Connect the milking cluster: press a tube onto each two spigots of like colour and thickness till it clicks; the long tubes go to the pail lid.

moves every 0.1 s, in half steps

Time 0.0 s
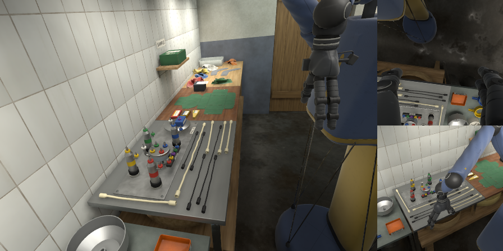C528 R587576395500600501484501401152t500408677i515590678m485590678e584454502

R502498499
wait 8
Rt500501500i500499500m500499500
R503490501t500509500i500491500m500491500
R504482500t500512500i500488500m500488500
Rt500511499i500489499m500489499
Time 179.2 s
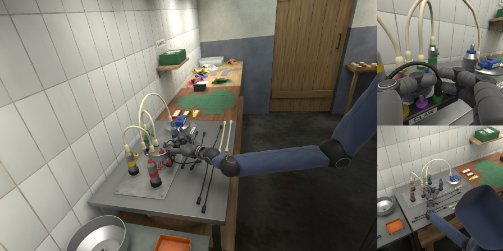C528 R461647478428510568569501573003t500483658i515504659m485512660e633641421

Rt500519489i500486492m500485492
Rt500521487i500484490m500483491
R503496501502502503500t500522486i500484489m500482490
R504496500501502511500i500484489
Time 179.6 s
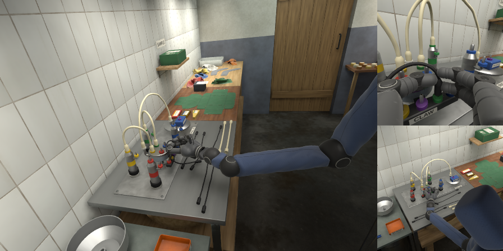C528 R461647478428509569569501572002t500483658i515504659m485512660e633641421

R504496500501500513500
R505496501502500512500
R504498502500500509500
R504502502499500505500
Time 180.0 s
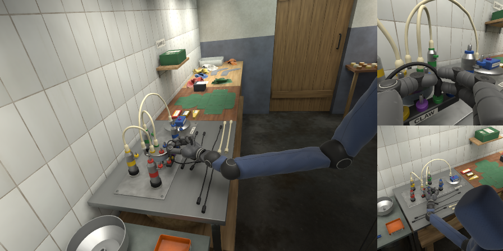C528 R462647478428503569569507572002t500484658i515504659m485512659e634642420

R504506502498500504500
R504510502
R502514503
R502518503500500500500
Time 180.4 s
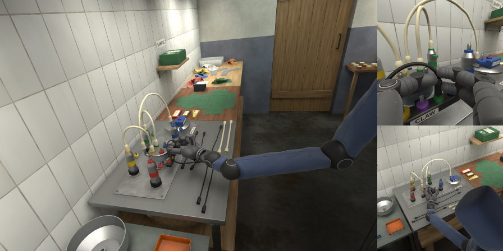C528 R462647478428503569569509572002t500484658i515504659m485512659e633641419

R504522502
R504526502
R502530503
R502532503
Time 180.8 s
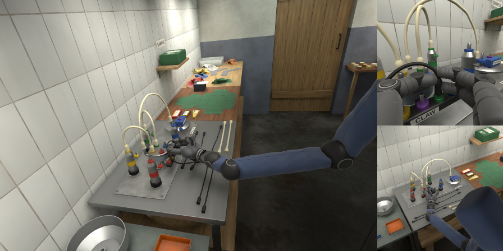C528 R462647478427503569569510572002t500483658i515503659m485512660e633641419

R504534502
R504538502
R502536503e499498505
R505536504e499498507
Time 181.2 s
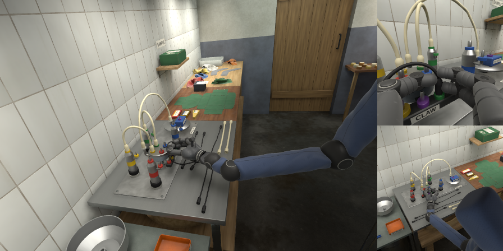C528 R461649478428503569569510572002t500483658i515503659m485513660e632641419

R500498500500500500500e501502497
hold
hold
hold
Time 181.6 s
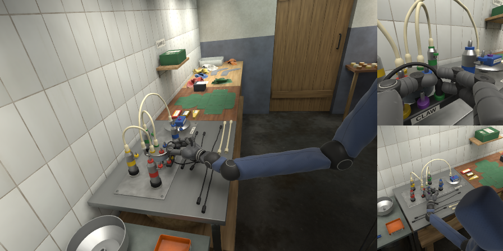C528 R461649478428504569569510572002t500484658i515503659m485513660e633642418

hold
hold
R501494502
R500490500
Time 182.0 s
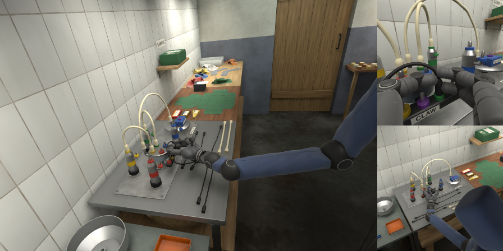C528 R461648478428504569569510572002t500484658i515503659m485513660e633642418

R500490500
hold
hold
R500488500
hold
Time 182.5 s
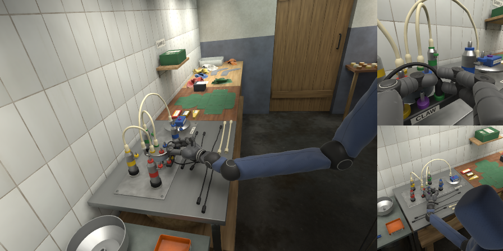C528 R461648478428504569569509572002t500484658i515503659m485513660e634642418

hold
R503496498500500500500
hold
hold
hold
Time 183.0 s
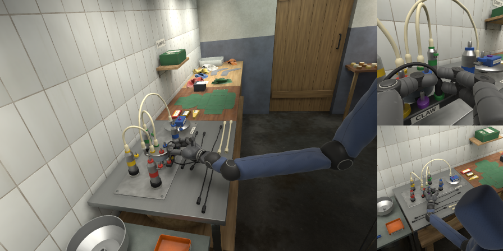C528 R462648478428504569569509572002t500484658i515503659m485513660e634642418

R502494499t500520487i500486490m500482490
R500490500t500511493i500497496m500491495
R500488500499500503500t500498499i500512500m500504499
Rt500492501i500519501m500509500
R502488499501500502500t500491502i500518501m500510501
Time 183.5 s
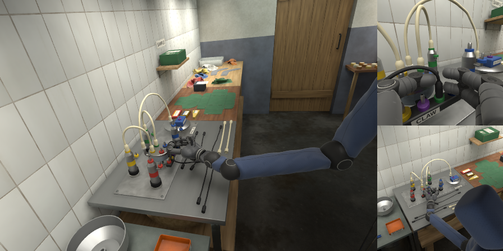C528 R461647478428503569569510572016t500479658i515517660m485519660e633642418

Rt500492501i500510501
Rm500503500
hold
Rm500499500
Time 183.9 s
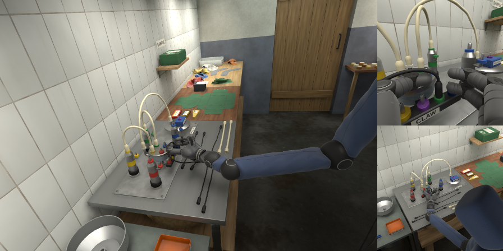C528 R461647478427503569569510572027t500474659i515523660m485523660e633642418

hold
R504496495
R508496493t500501500
R510494490
R515494487t500501500
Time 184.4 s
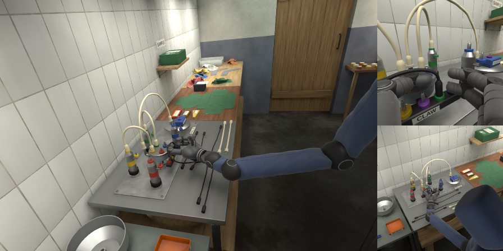C528 R462647477427503569569510572026t500474659i515523660m485523660e634642418

R520492482t500501500
R524490477
R526488476501498497500
R522490478501496490500
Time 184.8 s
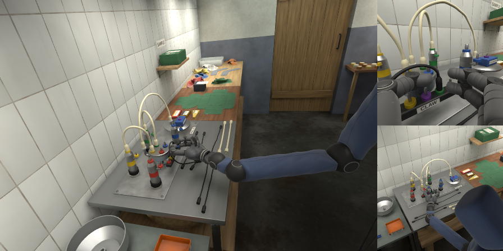C528 R466646474427503569569510572025t500476659i515523660m485523660e639644416

R521492484501492481500
R523492484499488473500e529506532
R527492487498484469500t500498500i500502500m500502500
R528494489498482464500
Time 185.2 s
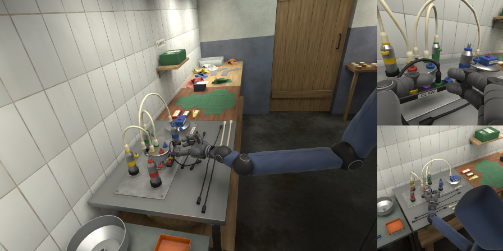C528 R471646470424517562563498578025t500475659i515523660m485523660e646645421

R526496490499482462500t500495500i500505500m500505500
R526500492499482462500
R523504496497480463500t500495500i500505500m500506500
R522506499496480461500t500495500i500505500m500505500e503492549
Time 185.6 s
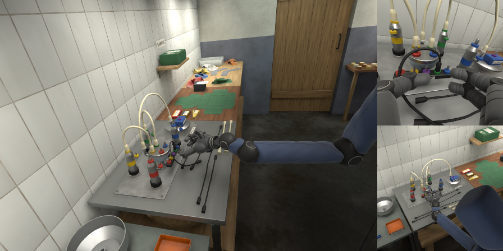C528 R476647468424539551549483586036t500470659i515528660m485528660e650645428

R523506501496480461500i500505500m500505500
R523506501496480461500t500497500
R523508501496478461500
R523508501493478460500
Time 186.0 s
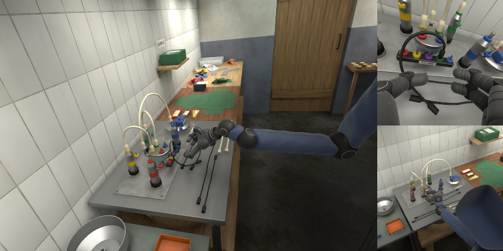C528 R481650468431561540529473592044t500466659i515533660m485533660e650643437

R524508502493478460500
R524506502493476460500
R524506502493476460500
R525506500492476461500
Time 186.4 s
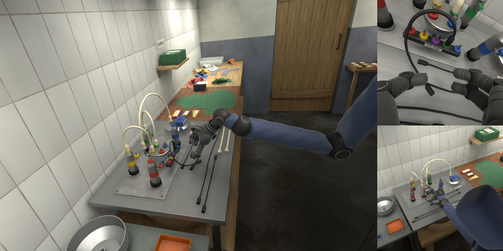C528 R486653469446580526505471596045t500466659i515533660m485533660e644642434

R523508501491476459500
R521508500491476459500
R520508503490476462500
R517510502491476464500
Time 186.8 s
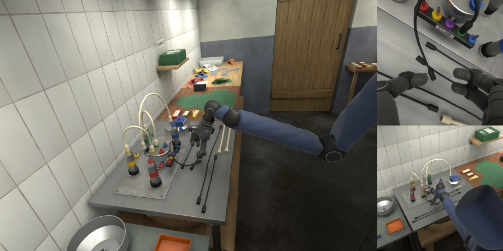C528 R492656469467593513480479596045t500466659i515533660m485533660e631640428

R512510500490478466500
R507510501492480470500
R504512500492484474500
R503512501495486480500
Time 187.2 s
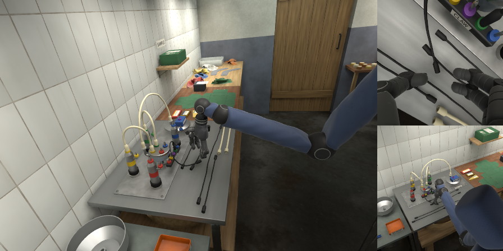C528 R494659469487599504462491592045t500466659i515533660m485533660e620635428

R502508499497490486500
R502502499
hold
hold
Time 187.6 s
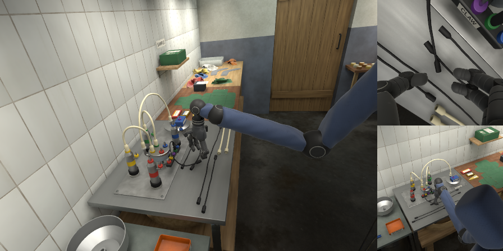C528 R494661469493600502458495591045t500466659i515533660m485533660e617633429

R501496497500500500500i500497500m500497500
R496506493503498494500t500509500i500489500m500489500
R489518488508496486500t500510500
R483524487511494482500t500505500i500495500m500494500
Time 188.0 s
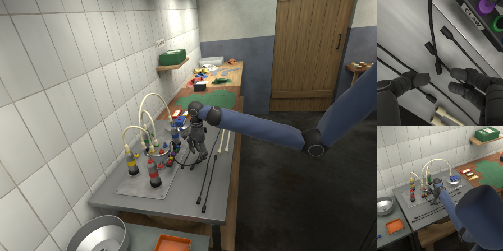C528 R493663468498600505456495590030t500472659i515525660m485525661e615632432

R480524486512494481500t500502500i500497500m500497500
R482522485512492481500t500501500
R484524484511494482500t500502500
R492522491506496490500t500500499i500498499m500499499
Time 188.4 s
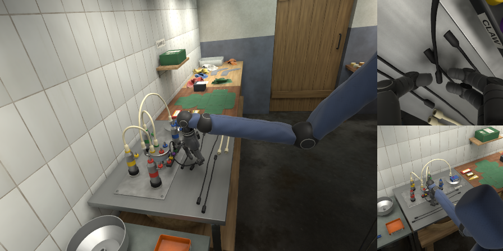C528 R489669466512598514451493587025t500475659i515522660m485522660e609626439

R501520497502498496500t500501500i500499500
R506510503t500502500
R505506501
R504508500t500501500m500501500
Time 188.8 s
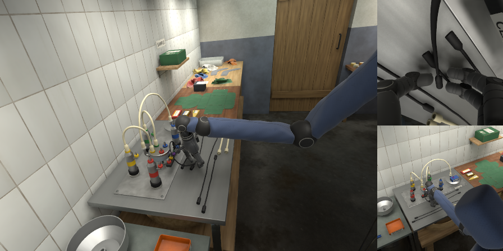C528 R489673466513598515450493586023t500476659i515522660m485521660e609626439

R503508498t500502500i500497500m500498500
R502502499t500505500i500495500m500496501
Ri500495500
Rt500504500i500495500m500495500
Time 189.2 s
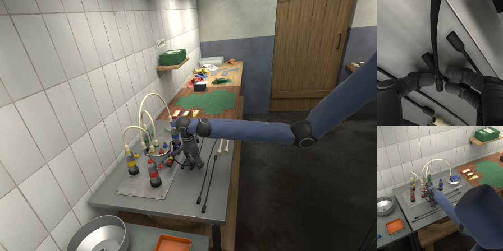C528 R489674466513598515450493586015t500480659i515517660m485519661e609626439

Rt500503500i500495500m500494500
Rt500503500i500495500m500494500
Rt500499500i500495500m500499500
R502498499i500495500
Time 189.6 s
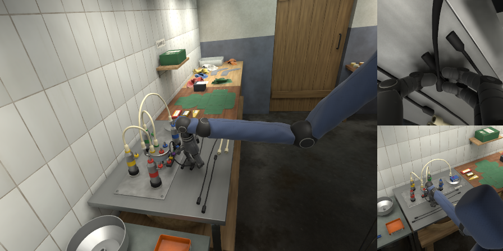C528 R489674466513598515450493586008t500482659i515512660m485515661e609626439

Ri500495500
Ri500495500
R503498498i500495500
R503500498t500502499i500499499m500499499
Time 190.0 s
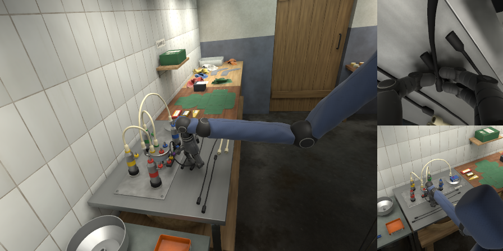C528 R489674466513598515450493586008t500481659i515507661m485515660e609626439

Rt500504499i500499499m500497499
Rt500506498i500498498m500496498
Rt500504499
Rt500504498
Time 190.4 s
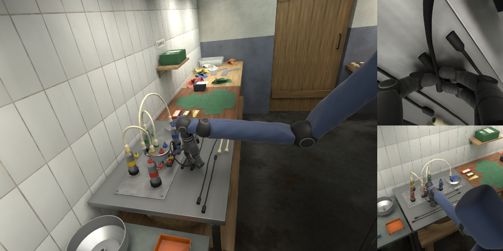C528 R489674466513598515450493586005t500483658i515507660m485515660e609626439

Rt500505498i500497498m500495498
Ri500496498
R503500498
hold
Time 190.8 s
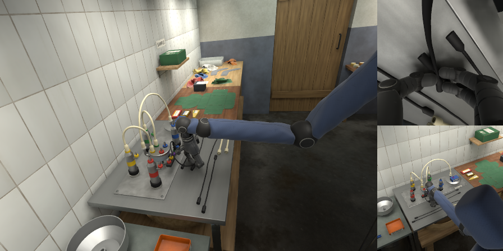C528 R489674466513598515450493586005t500483658i515507660m485515660e609626439

hold
hold
hold
hold
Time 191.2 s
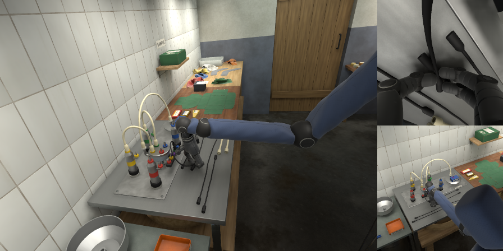C528 R489674466513598515450493586005t500483658i515507660m485515660e609626439

hold
hold
hold
hold
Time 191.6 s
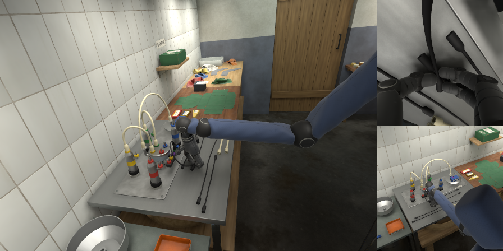C528 R489674466513598515450493586005t500483658i515507660m485515660e609626439

hold
hold
hold
R505484501504500507500
